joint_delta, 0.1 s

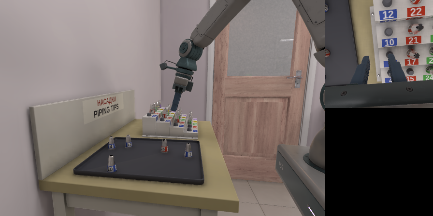R joints 38 20 12 113 9 36 -42, 513 -200 123, 26 4 -96, 14 -99 -1, 33. Torso joints 527. Camera 336 484 233, 31 -94 -16, -95 -32 -1

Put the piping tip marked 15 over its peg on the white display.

R446479504552492460561500
